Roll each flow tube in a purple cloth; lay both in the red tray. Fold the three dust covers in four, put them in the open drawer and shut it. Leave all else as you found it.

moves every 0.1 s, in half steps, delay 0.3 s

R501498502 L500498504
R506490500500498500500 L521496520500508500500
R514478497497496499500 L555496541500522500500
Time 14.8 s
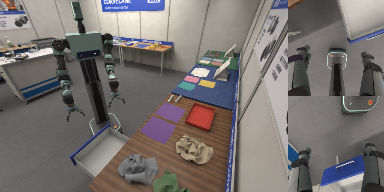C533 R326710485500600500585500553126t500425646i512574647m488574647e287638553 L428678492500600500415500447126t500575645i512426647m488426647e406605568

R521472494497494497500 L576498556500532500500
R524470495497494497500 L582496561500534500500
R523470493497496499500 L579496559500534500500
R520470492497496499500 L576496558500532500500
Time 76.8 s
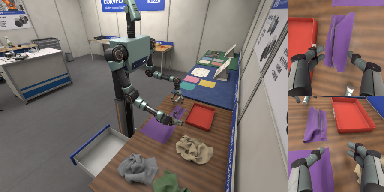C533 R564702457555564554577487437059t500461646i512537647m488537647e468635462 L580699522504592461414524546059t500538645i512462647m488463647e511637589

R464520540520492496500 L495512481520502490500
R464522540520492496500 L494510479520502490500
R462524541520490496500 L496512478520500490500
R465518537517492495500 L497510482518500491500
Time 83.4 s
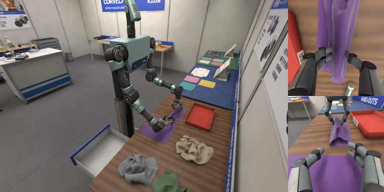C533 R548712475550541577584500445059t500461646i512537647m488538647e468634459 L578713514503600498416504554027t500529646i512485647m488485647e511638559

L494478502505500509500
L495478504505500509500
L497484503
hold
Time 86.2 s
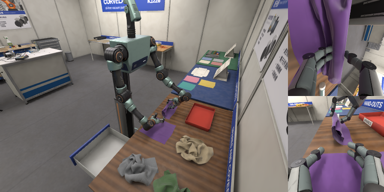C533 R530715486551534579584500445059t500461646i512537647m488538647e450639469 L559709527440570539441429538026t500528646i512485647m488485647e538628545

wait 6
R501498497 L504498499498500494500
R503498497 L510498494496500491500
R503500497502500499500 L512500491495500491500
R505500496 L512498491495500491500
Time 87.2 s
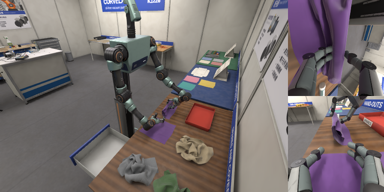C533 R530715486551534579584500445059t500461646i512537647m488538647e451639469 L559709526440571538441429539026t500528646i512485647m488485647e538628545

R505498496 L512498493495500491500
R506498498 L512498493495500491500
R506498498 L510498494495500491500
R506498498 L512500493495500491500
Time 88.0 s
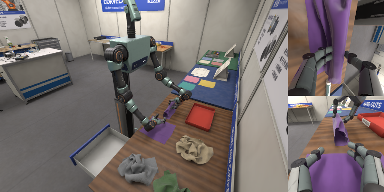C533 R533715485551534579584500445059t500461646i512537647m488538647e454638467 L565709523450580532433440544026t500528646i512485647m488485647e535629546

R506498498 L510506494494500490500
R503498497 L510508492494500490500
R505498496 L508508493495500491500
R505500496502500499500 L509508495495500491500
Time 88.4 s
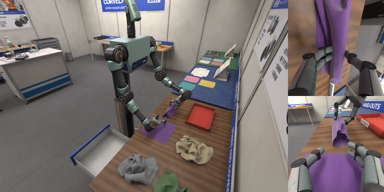C533 R534715484552532579584500445059t500461646i512537647m488538647e457638465 L568712521455585529429447546026t500528646i512485647m488485647e534630547

R506500498 L507508495495500491500
R506498498 L506508498495500493500
R506498498 L506508498495500493500
R503498497 L506508498495500493500
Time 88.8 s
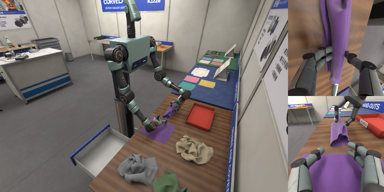C533 R536715483552532579584500445059t500461646i512537647m488538647e459637463 L570714519462589525425454548026t500528646i512485647m488485647e533631547

R503498497 L505508496495500493500
R505498496 L503508497495500493500
R506498498502500499500 L503508497495500493500
R504498499 L503506497495500493500
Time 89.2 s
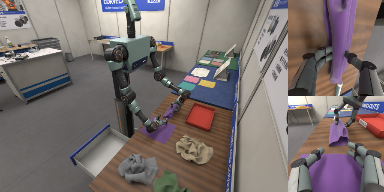C533 R537715482552532579584500445059t500461646i512537647m488538647e461637462 L572716518466591522423460550026t500528646i512485647m488485647e532631548

L504502499
hold
hold
R498498501 L498498501
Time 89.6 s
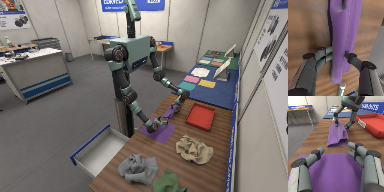C533 R539715481552531580584500445059t500461646i512537647m488538647e464635460 L573719517471594519421465551026t500528646i512485647m488485647e531632549

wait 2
R498498501 L498498501
R494498502 L495500504501500502500
R493498505 L490502506
R491498505 L490504506503500503500
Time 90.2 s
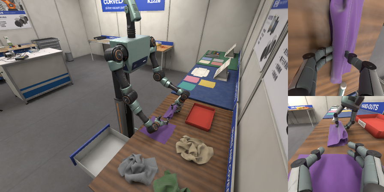C533 R539715481552531580584500445059t500461646i512537647m488538647e465635460 L573719517471594519421466551026t500528646i512485647m488485647e531632549

R491498505 L488504507504500505500
R491498505 L488502507502500506500
R493498505 L487500510502500506500
R491498505 L485498510504500505500
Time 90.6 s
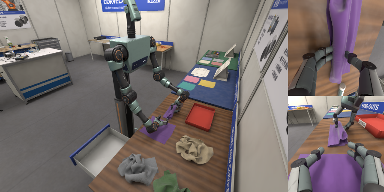C533 R538715482552531580584500445059t500461646i512537647m488538647e463636461 L572720518470593520422464551026t500528646i512485647m488485647e531632549

R491496505 L485498510504500505500
R491498505 L485498510504500505500
R493498505 L485498510504500505500
R491498505 L486498508504500505500
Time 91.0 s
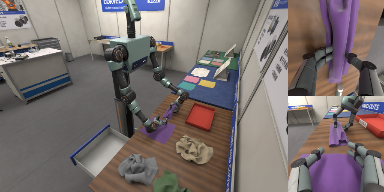C533 R536715482552531580584500445059t500461646i512537647m488538647e461637462 L569720520466591522423459550026t500528646i512485647m488485647e531632549

R491498505 L486498508502500506500
R493498505 L487496510502500506500
R493498505 L487496510504500505500
R491498505 L485498510504500505500
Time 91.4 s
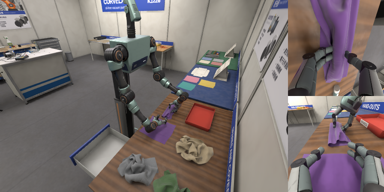C533 R535715483552531580584500445059t500461646i512537647m488538647e459637463 L566720522462589525425455548026t500528646i512485647m488485647e531632549

R491498505 L485498510502500506500
R493498505 L487498510502500506500
R493498505 L487498510504500505500
hold
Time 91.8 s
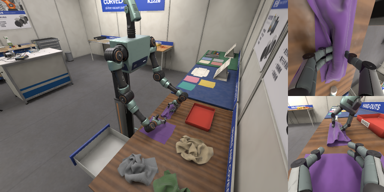C533 R533715484552531580584500445059t500461646i512537647m488538647e457638464 L563720524459587527427451547026t500528646i512485647m488485647e530632549

L494498502501500502500
hold
hold
hold
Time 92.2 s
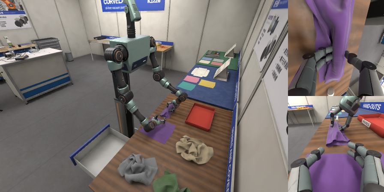C533 R532715485552531580584500445059t500461646i512537647m488538647e456638465 L561720525456585529429447546026t500528646i512485647m488485647e530632550

R501496497 L500490500495500493500
R505494496 L502480499492500486500
R505494496 L500476500489500483500
R505494496 L499476498489500483500
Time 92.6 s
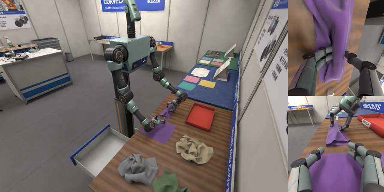C533 R532715485552531580584500445059t500461646i512537647m488538647e456638465 L561720525456585528429448546026t500528646i512485647m488485647e530632549

R504494494 L502478499490500485500
R506494493 L504476499490500485500
R506494493 L502478499490500485500
R507494495 L501478497489500483500
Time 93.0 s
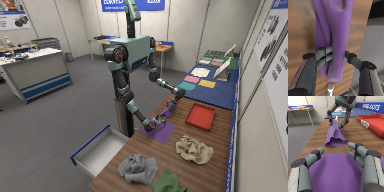C533 R534714484552531580584500445059t500461646i512537647m488538647e457638465 L562715525467592521423461550026t500528646i512485647m488485647e520636555

R505494496 L503474497489500483500
R505494496 L507470495492500484500
R506494493 L509470495492500484500
R506494493 L510470494490500485500
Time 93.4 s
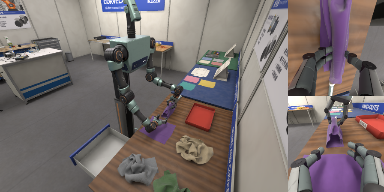C533 R536714482552531580584500445059t500461646i512537647m488538647e458638464 L563711524479597513419475553026t500528646i512485647m488485647e511638559

R506494493 L509472495490500485500
R507494495 L509472495490500485500
R505494496 L509470495490500485500
R505494496 L509470495489500483500
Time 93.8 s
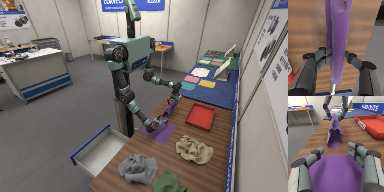C533 R537713481552531580584500445059t500461646i512537647m488538647e459637463 L566704522491599506416489554026t500528646i512485647m488485647e505639561

R504494494 L509470495489500483500
R506494493 L509472495490500485500
R506494493 L509472495490500485500
R507494495 L510472494490500485500
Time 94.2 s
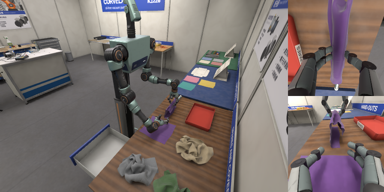C533 R539712480552531580584500445059t500461646i512537647m488538647e461637462 L568698521503600498416504554026t500528646i512485647m488485647e499639563

R505494496 L513476490492500484500
R505494496 L516480487492500484500
R506494493 L518482486490500485500
R506494493 L521482488490500485500
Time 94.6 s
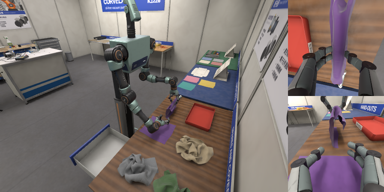C533 R540711478552531580584500445059t500461646i512537647m488538647e462636461 L571693519515598490417518553026t500528646i512485647m488485647e494638565

R507494495 L521482488490500485500
R505494496 L521482488490500485500
R505494496 L521482488489500483500
R504494494 L521482488490500485500
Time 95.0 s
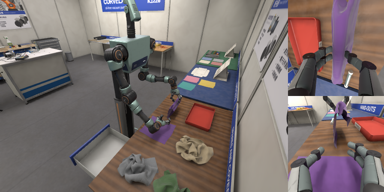C533 R542710477552531580584500445059t500461646i512537647m488538647e463636459 L576689516526595483420531552026t500528646i512485647m488485647e492638565

R506494493 L518482486490500485500
R506494493 L520484486490500485500
R507494495 L517492489493500488500
R505496496 L516500492495500491500
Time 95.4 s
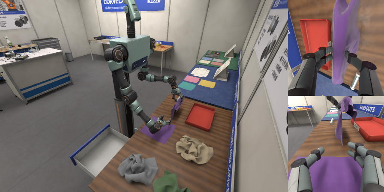C533 R543709475552531580584500445059t500461646i512537647m488538647e464635459 L581685512537590476425544549026t500528646i512485647m488485647e491638566

R507494495 L514506492495500493500
R507494495 L512508493495500493500
R505494496 L512506491495500493500
R504494494 L512504491495500493500
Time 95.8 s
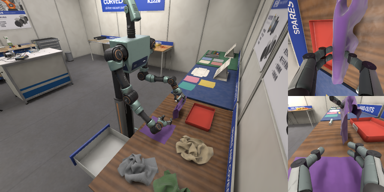C533 R545708474552531580584500445059t500461646i512537647m488538647e466634457 L586685509544585472429553546026t500528646i512485647m488485647e491638566

L507500495
hold
hold
hold
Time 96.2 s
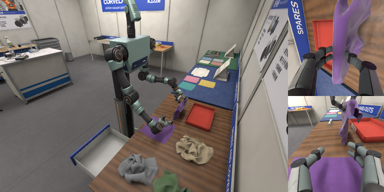C533 R547707472552531580584500445059t500461646i512537647m488538647e468634456 L589686507548582469431557544026t500528646i512485647m488485647e492638566

hold
hold
hold
hold
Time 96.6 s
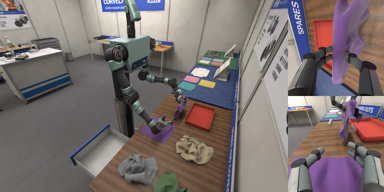C533 R547707472552531580584500445059t500461646i512537647m488538647e468634456 L589686507548582469431558544026t500528646i512485647m488485647e492638566

hold
hold
L496498501
R495500504 L490500506
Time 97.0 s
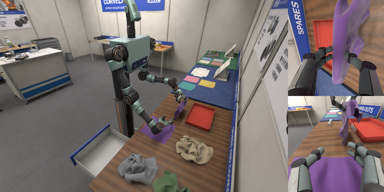C533 R547707472552531580584500445059t500461646i512537647m488538647e468634456 L589686507548582469431557544026t500528646i512485647m488485647e492638566

R490500508 L481502512
R487502510 L476502516
R487502510 L476500516
R488502509 L476500516
R488502509 L478502515
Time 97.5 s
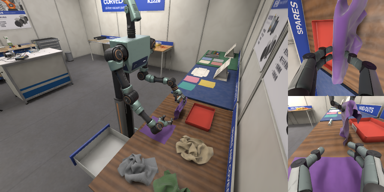C533 R546708473552531580584500445059t500461646i512537647m488538647e467634457 L586687509548582469431557544026t500528646i512485647m488485647e490638567

R488502509 L478504515
R488502509 L477504513
R488502509 L477508513
R487502510 L478514515
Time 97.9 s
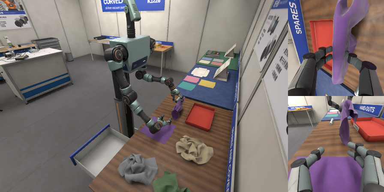C533 R543709475552531580584500445059t500461646i512537647m488538647e464635458 L581687512548582469431558544026t500528646i512485647m488485647e485637570

R488502509 L478518515
R488502509 L478520515
R488502509 L480520514
R488502509 L480518514
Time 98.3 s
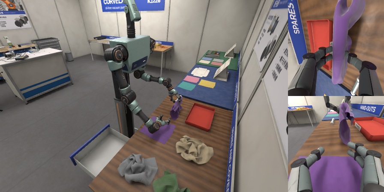C533 R541710477552531580584500445059t500461646i512537647m488538647e462636460 L577690515548582469431558544026t500528646i512485647m488485647e480635572

R488502509 L479518512
R488504509 L477520513
R488504509 L478520515
R488502507 L478518515
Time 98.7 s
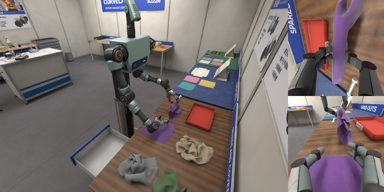C533 R539710479552531580584500445059t500461646i512537647m488538647e460637462 L573695518548582469431558544026t500528646i512485647m488485647e477634575

R488502507 L477518513
R488502509 L479518512
R488502509 L480520514
R488502509 L480518514
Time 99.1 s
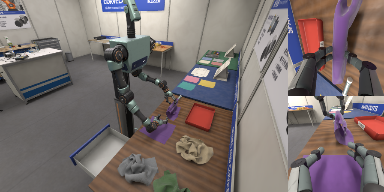C533 R536711480552531580584500445059t500461646i512537647m488538647e458638463 L568700521548582469431557544026t500528646i512486647m488485647e473633578

R488502509 L477518513
R488502509 L477520513
R488502509 L480518514
R488502509 L478518515
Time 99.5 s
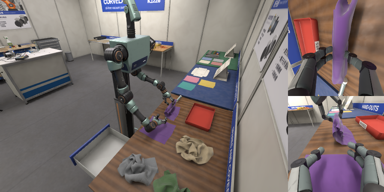C533 R534712482552531580584500445059t500461646i512537647m488538647e456638464 L564704523548582469431558544026t500528646i512486647m488485647e471631580

R488502509 L478518515
R488502509 L480518514
R491502505 L488510509
hold
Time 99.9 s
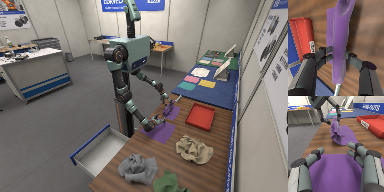C533 R532713484552531580584500445059t500461646i512537647m488538647e454638466 L559709526548582469431557544026t500528646i512486647m488485647e468630582

L498498501
hold
hold
hold
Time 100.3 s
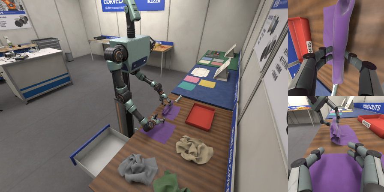C533 R531714485552531580584500445059t500461646i512537647m488538647e453639467 L557711528548582469431558544026t500528646i512486647m488485647e467629583

L498504501505500509500
L498510501510500515500
L498510501512500519500
L498510501512500519500
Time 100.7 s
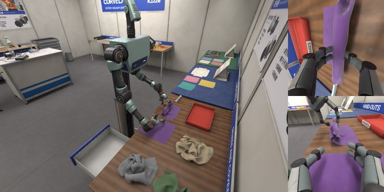C533 R531714484552531580584500445059t500461646i512537647m488538647e453639466 L557711528547583469431556545026t500528646i512486647m488485647e467629583

L497512503514500518500
L497512503514500518500
L498506501512500519500
L500504500512500519500
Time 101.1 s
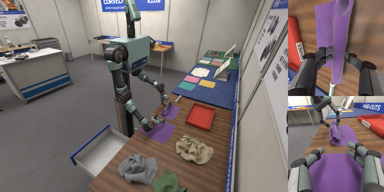C533 R531714484552531580584500445059t500461646i512537647m488538647e453639466 L557714528535591477424542549026t500528646i512486647m488485647e472632580

L500504500512500521500
L500504500512500521500
L500504500512500519500
L500504500514500518500
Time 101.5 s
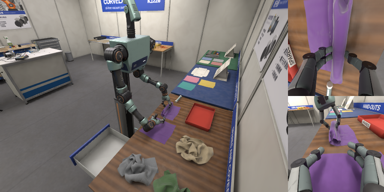C533 R531714484552531580584500445059t500461646i512537647m488538647e453639466 L556716528522597486419525552026t500528646i512486647m488485647e478635577

L500504500514500518500
L499504498512500519500
L500504500512500519500
L500504500512500519500
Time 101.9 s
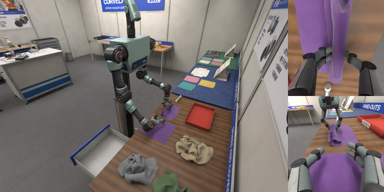C533 R531714484552531580584500445059t500461646i512537647m488538647e453639466 L556718528507600496416508554026t500528646i512486647m488485647e487637572

L500504500512500519500
L502504499512500519500
L502504499512500519500
L502504499512500519500
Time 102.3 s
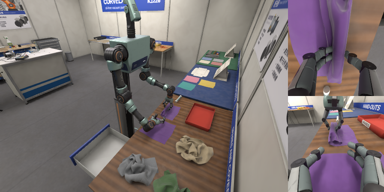C533 R531714484552531580584500445059t500461646i512537647m488538647e453639467 L556719528492600505416491554026t500528646i512486647m488485647e495639568

L500502500512500519500
L500502500511500517500
L500502500509500512500
hold
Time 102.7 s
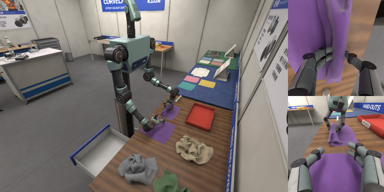C533 R531714484552531580584500445059t500461646i512537647m488538647e453639467 L556721528478596514419474552026t500528646i512486647m488485647e506639563

L498498501500500500500
hold
hold
L498496501t500488496i500505497m500506497
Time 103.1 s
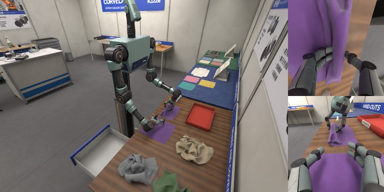C533 R531714484552531580584500445059t500461646i512537647m488538647e453639467 L556721528471594519421465551026t500528646i512486647m488485647e512638559

L496496501t500496498i500494499m500494499
L494496502t500501500i500487500m500487500
L494494502t500503500i500487500m500487500
Li500490500m500489500
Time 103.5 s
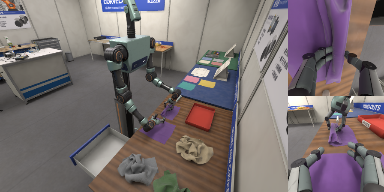C533 R531714484552531580584500445059t500461646i512537647m488538647e452639467 L556721528471594519421466551026t500528646i512485647m488484647e512638560

Li500495500m500496500
Li500499500
hold
hold
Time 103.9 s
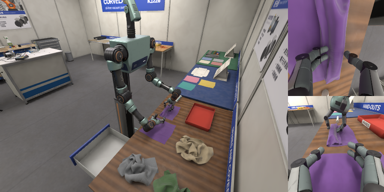C533 R531714484552531580584500445059t500461646i512537647m488538647e453639467 L556720529471594519421466551041t500530645i512472647m488471647e511639560

L499494503497500497500
L497488503495500493500
L495484504495500491500
L496482501495500491500
L496484501495500491500
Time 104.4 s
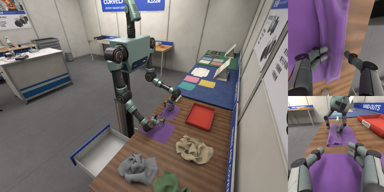C533 R531714484552531580584500445059t500461646i512537647m488538647e453639467 L556720529472594518421467551042t500530645i512471647m488471647e510639561

L496486501495500493500
L493484505495500491500
L490482508494500490500
L488482509493500488500
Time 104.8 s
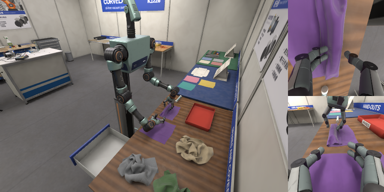C533 R531714484552531580584500445059t500461646i512537647m488538647e453639467 L555717529478597514419474552042t500530645i512471647m488471647e504639563

L488482507493500488500
L485488510
L481496512
L479500512
